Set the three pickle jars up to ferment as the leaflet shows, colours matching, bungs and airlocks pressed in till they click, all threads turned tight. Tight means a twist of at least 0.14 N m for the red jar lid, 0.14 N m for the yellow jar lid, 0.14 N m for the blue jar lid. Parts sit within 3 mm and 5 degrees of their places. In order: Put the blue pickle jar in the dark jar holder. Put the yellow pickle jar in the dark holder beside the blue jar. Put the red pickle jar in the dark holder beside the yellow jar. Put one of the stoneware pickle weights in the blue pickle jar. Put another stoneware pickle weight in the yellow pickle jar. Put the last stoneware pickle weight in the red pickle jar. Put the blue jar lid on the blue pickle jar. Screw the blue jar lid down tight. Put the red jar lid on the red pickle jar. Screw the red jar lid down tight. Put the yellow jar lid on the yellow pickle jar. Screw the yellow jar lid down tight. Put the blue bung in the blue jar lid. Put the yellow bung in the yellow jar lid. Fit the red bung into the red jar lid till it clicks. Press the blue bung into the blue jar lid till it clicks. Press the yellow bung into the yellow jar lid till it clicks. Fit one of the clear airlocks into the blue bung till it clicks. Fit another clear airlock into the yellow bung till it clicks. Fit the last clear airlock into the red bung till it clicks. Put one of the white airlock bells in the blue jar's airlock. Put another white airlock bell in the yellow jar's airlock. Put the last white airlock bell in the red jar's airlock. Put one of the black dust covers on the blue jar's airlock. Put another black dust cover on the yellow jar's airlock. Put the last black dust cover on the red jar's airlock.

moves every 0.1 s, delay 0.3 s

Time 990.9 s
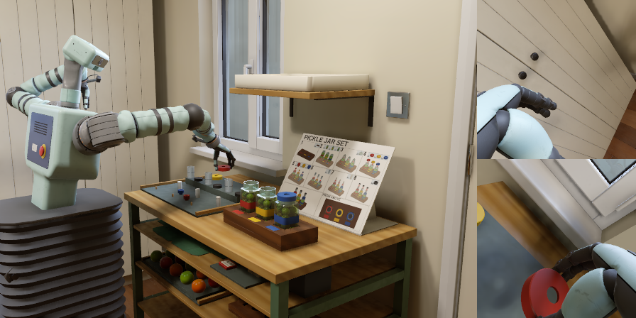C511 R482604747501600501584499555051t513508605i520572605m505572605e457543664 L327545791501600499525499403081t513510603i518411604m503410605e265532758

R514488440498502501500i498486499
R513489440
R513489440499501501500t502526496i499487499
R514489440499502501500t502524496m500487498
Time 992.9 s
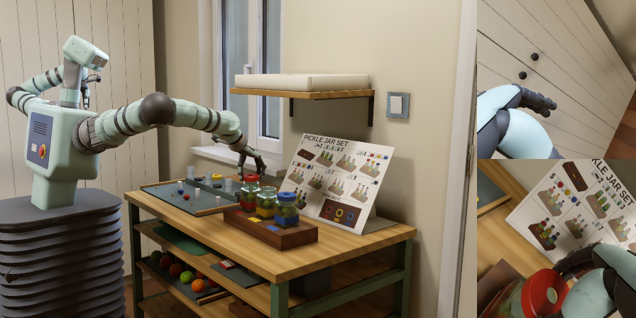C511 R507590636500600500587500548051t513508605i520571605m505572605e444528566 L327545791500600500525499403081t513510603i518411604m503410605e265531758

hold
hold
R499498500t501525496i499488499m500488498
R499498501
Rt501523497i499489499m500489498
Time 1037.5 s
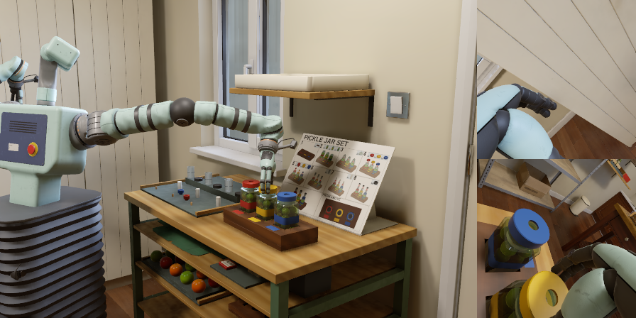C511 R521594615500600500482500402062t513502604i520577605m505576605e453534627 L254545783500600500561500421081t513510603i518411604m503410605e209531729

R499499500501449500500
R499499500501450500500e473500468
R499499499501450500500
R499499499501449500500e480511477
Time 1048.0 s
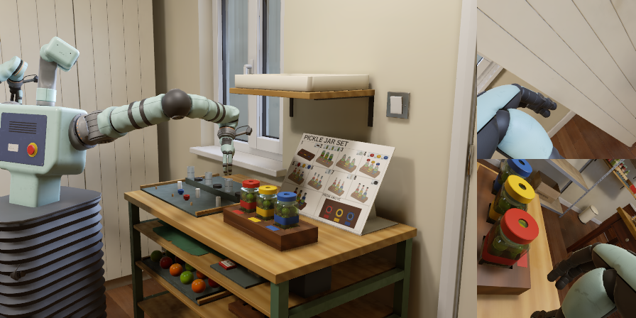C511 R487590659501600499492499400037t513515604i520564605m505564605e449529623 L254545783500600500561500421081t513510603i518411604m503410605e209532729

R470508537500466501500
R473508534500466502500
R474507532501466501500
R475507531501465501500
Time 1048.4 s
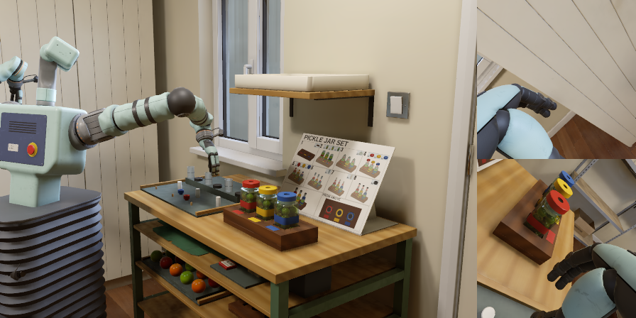C511 R474594677502600500531499405037t513515605i520564605m505564605e452528631 L254545783501600500561499421081t513510603i518411604m503410605e209532729

R475507530500465501500
R475507530500465501500
R475508531500465501500
R475509532500465501500
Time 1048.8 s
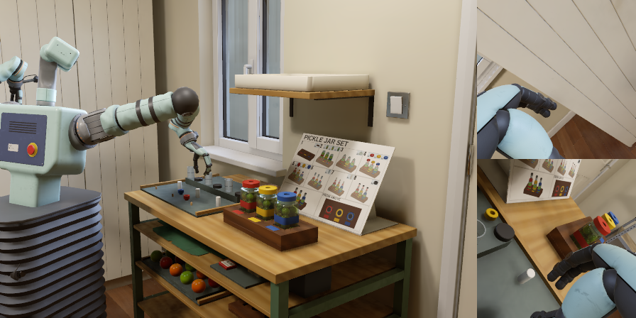C511 R461598694501600500579499439037t513514605i520564605m505564605e454528639 L254545783501600500561499421081t513510603i518411604m503410605e209532729

R473511534501465501500
R471513536501466501500
R472516533500470501500
R476519529500477501500
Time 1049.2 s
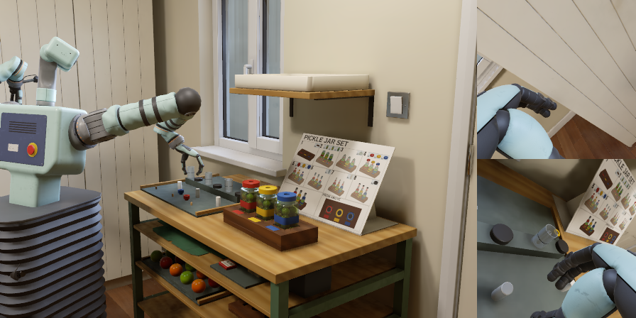C511 R451602708501600499599499488037t513514605i520564605m505564605e455529648 L254545783501600500561499421081t513510603i518411604m503410605e209532729

R484520520501486501500
R491518510501493501500
R496512503501497500500
hold
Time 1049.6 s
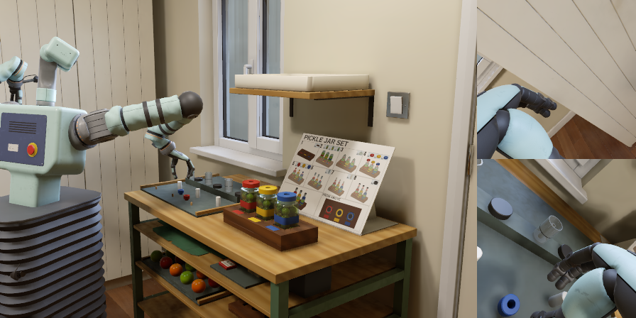C511 R440610723501600499596500527037t513514605i520564605m505564605e456533661 L253545783501600500561499421081t513510603i518411604m503410605e209532729

R500500498
hold
hold
hold
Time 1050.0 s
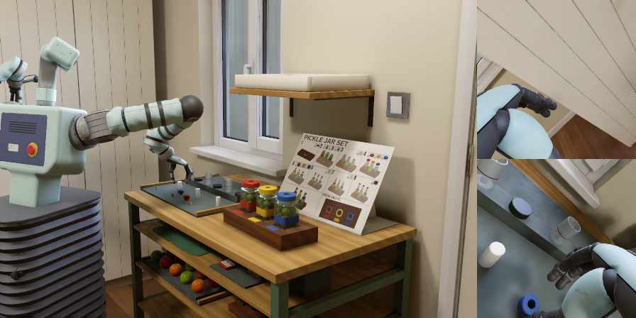C511 R438615725501600500595499531037t513514605i520564605m505564605e456536665 L254545783501600500561499421081t513510603i518411604m503410605e209532729

hold
R501500499
R502500499
hold
R500499499
hold
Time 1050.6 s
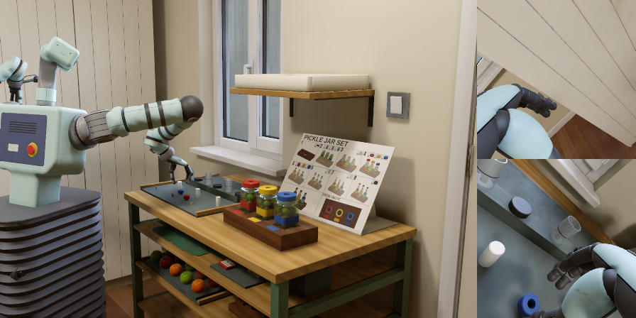C511 R439615724501600500595499531037t513514605i520564605m505564605e456536665 L253545783501600500561499421081t513510603i518411604m503410605e209532729

hold
R500502499
R499507499
R499512499
R500514499e499505508
R500513499e498501510
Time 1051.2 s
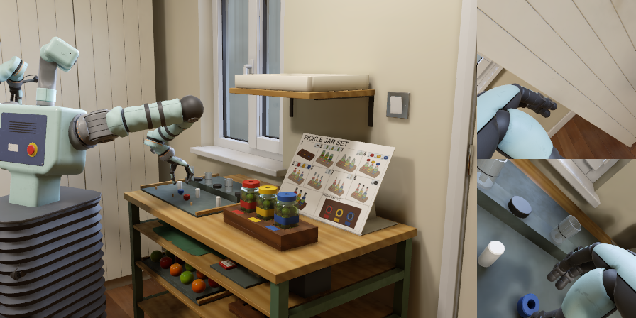C511 R439616724501600500595499531037t513514605i520564605m505564605e456537665 L253545783501600500561499421081t513510603i518411604m503410605e209532729

R500510498t500502500i500499500m500499500e498499509
R500505498t500507500i500493500m500494500e499498505
R500501499t500512500i500488500m500488500
Rt500506500i500494500m500494500
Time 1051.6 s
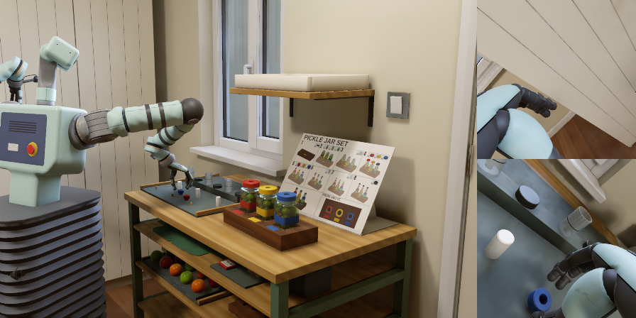C511 R439622724500600500595499531037t513514605i520564605m505564605e456538668 L254545783501600500561499421081t513510603i518411604m503410605e209531729

Rt500506499m500498499
Rt501511497i499496498m500497498
Rt501516495i499492498m500494498
Rt501514496i499491498
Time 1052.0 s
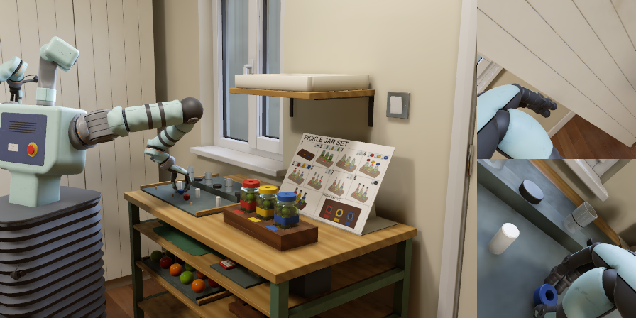C511 R439624724500600500595499531020t513523605i520556606m505555605e455538669 L253545783501600500561499421081t513510603i518411604m503410605e209532729

Rt501512497
R500498499t501508498i499493498m500497499
hold
hold
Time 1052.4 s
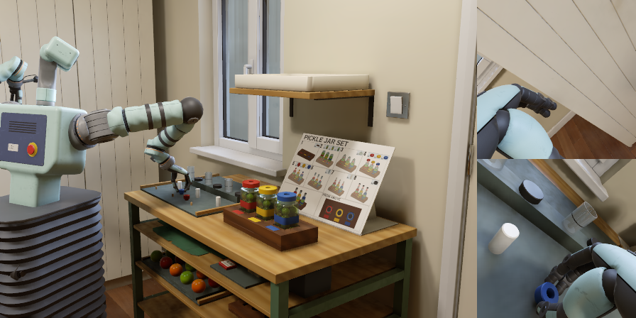C511 R439624724500600500595499531017t512526604i520556605m505555604e455538669 L254545783501600500561499421081t513510603i518411604m503410605e209532729

R501494498
R504488497
R512482492500501501500
R521477487500503501500
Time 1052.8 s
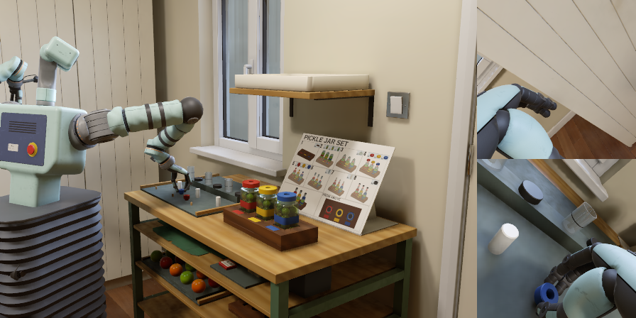C511 R439624724500600500595499531017t512525604i520555605m505555604e455538669 L253545783501600500561499421081t513510603i518411604m503410605e209532729

R530470482500506500500t502509497
R537465478500509500500t503511497i499493498m500496499
R540462477500510500500t503513496i499492498m500495498
R540461477499511499500t502514496
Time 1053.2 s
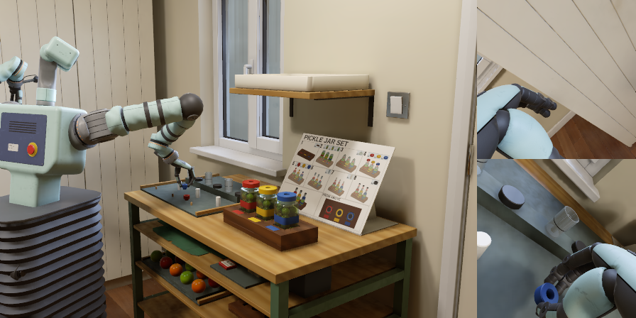C511 R444616721500600500596500529017t512525604i520555605m505555604e456533660 L253545783501600500561499421081t513510603i518411604m503410605e209532729

R536465478499510499500
R530470482500507500500i498491497m499494498
R523477487500504500500i498490497
R516484490i498491497m500495498
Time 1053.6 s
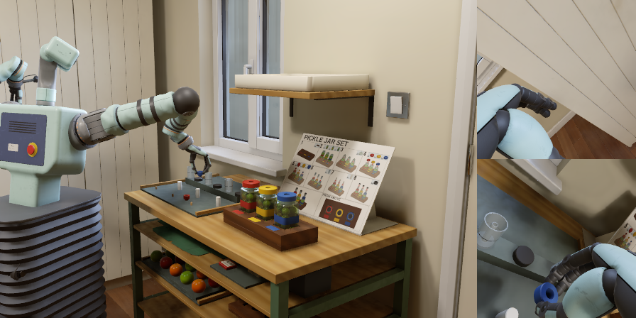C511 R461600711500600500599500515017t513525604i520555605m505554604e454528640 L254545782501600500561499421081t513510603i518411604m503410605e209532729

R509491494t501510497i499493498m500497499
hold
hold
hold
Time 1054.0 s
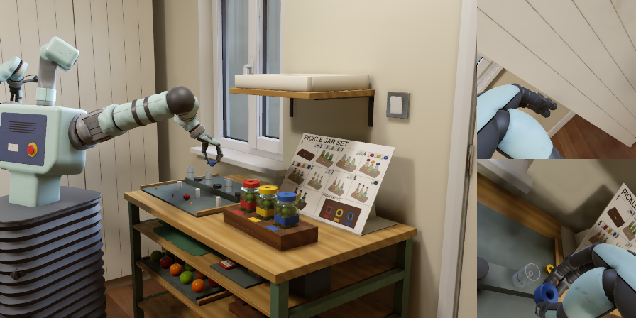C511 R472590705499600500600501508016t513525604i520555605m505553604e452527630 L254545783501600500561499421081t513510603i518411604m503410605e209532729

R499498499
B500500498
B500497489
B500494474
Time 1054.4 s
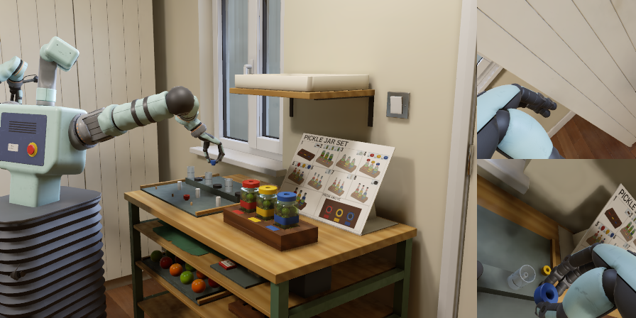C511 R473590705500600500600500508017t513525604i520555605m505554604e451527630 L254545783501600500561499421081t513510603i518411604m503410605e209532729

B501491458
B501487446
B500485438
B500485434
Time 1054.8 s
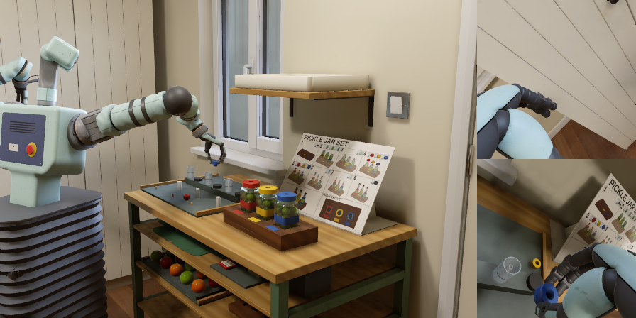C511 R476589695500600500600500502017t513525604i520555605m505554604e451527624 L262545786501600500556499417081t513510603i518411604m503410605e213532732

B501485434
B501486440
B500488449
B500491462
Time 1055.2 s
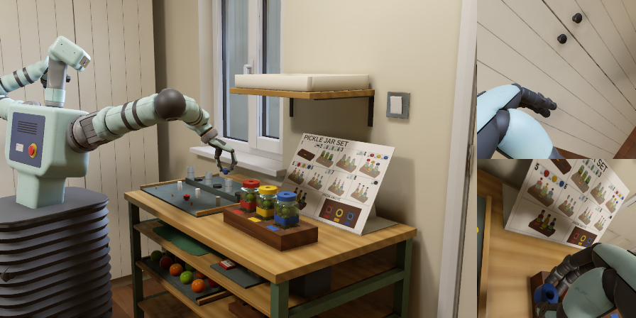C511 R487590661500600500598500483017t513525604i520555605m505554604e448527597 L294544791500600500539500408081t513510603i518411604m503410605e234532748

R498498500 B500495478
hold
hold
hold
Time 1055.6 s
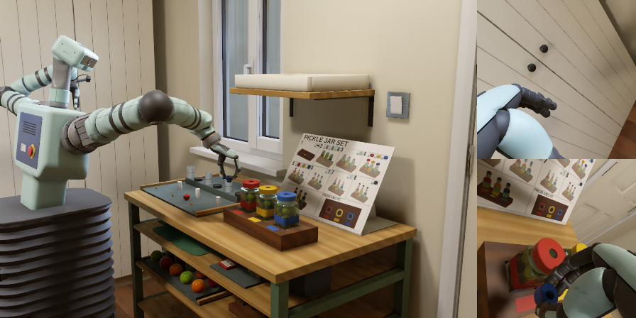C511 R489590635500600501595500469017t513525604i520555605m505554604e441527576 L317544791500600500526500403081t513510603i518411604m503410605e254532758

hold
hold
hold
hold
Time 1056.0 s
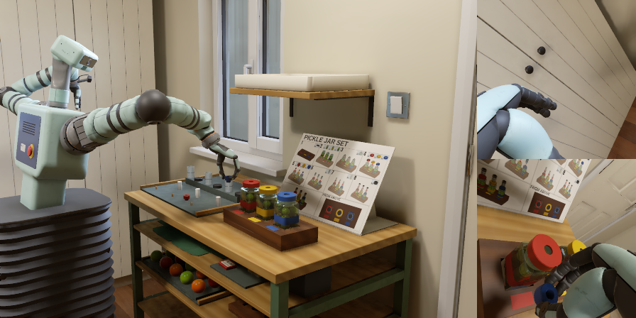C511 R489589635500600500595500469017t513525604i520555605m505554604e440527574 L317545792501600499526499403081t513510603i518411604m503410605e255532759

hold
R501492498
R505486494
R514486487500501500500
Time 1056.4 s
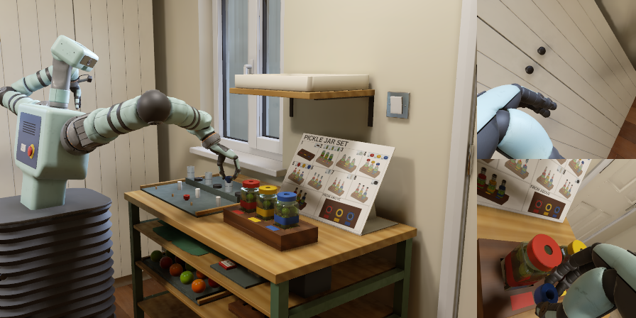C511 R489590635500600500595500469017t513525604i520555605m505554604e440527574 L317545792500600500526499403081t513510603i518411604m503410605e255532759

R523487479
R532490471500502500500
R539494464500504499500
R542498461500505499500m500496499
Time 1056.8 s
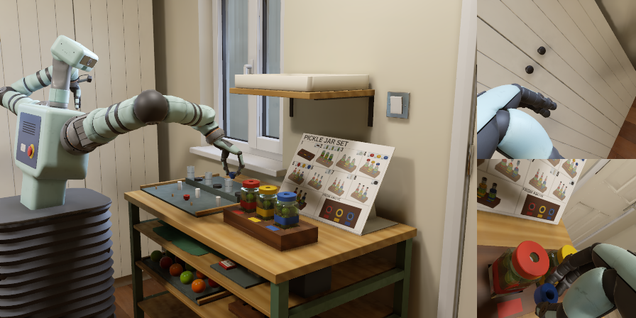C511 R494585631500600500595500468017t513525604i520555605m505554604e439527572 L317545792500600500526499403081t513510603i518411604m503410605e255532759

R543500461500505499500t501512496i499492498
R543502462499505499500t501514496i499491498m500495498
R541502463499505499500t501515496m500494498
R535502468
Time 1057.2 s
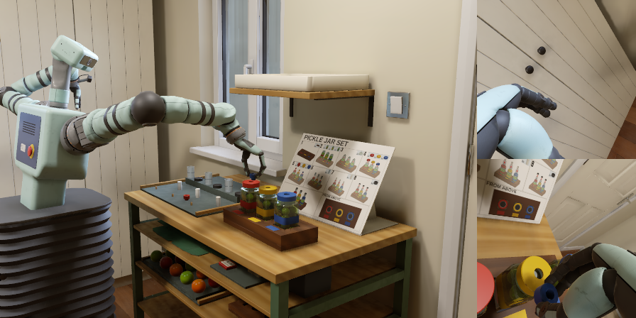C511 R509583617499600501593501463017t513525604i520555605m505554604e437528570 L317545792501600500526499403081t513510603i518411604m503410605e255532759

R528502474500501498500
R519504482500501498500
R511505490
R504502495
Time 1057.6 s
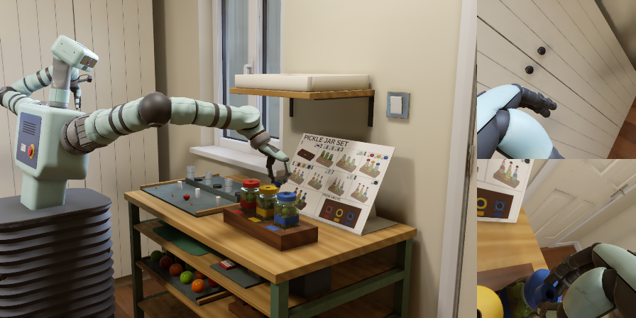C511 R529585600499600500590501457016t512525604i520555605m505553605e441529575 L317545792500600500526499403081t513510603i518411604m503410605e255532759

Rt502509497i499493498m500496498
hold
hold
Rt501510497m500497499
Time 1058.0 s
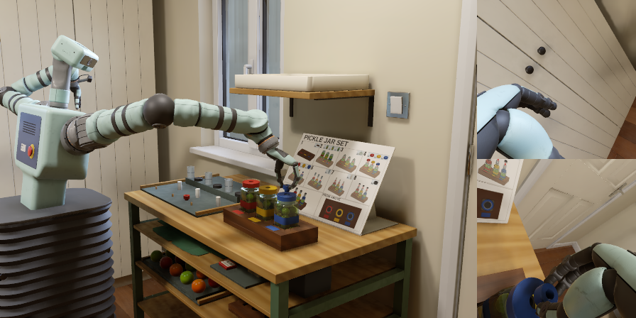C511 R533587596500600500590500457016t512525604i520555605m505554605e444530577 L317545792500600500526499403081t513510603i518411604m503410605e255532759

hold
hold
hold
R498499500
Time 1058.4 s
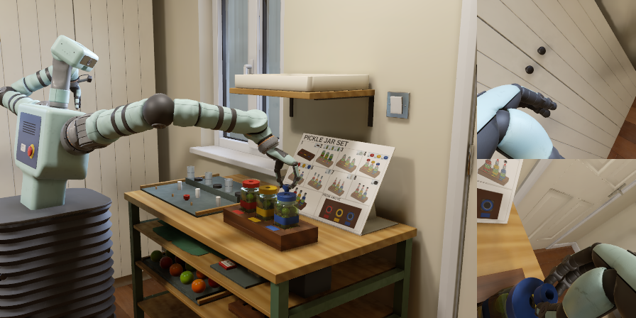C511 R533587596500600500590500457017t513525604i520555605m505553604e443530577 L317545792500600500526499403081t513510603i518411604m503410605e255532759

R498501499
R499502499
R499503500
R499503500
R499502499
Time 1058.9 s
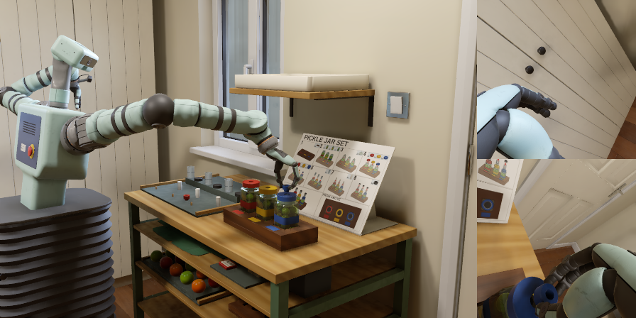C511 R533588596500600500590500457017t513525604i520555605m505553604e443530577 L317545792500600500526499403081t513510603i518411604m503410605e255532759

hold
R498501500t502512497m500496498e502496504
Rt502513496i498492497m500495498e502496504
Rt502515496i498491497m500494498
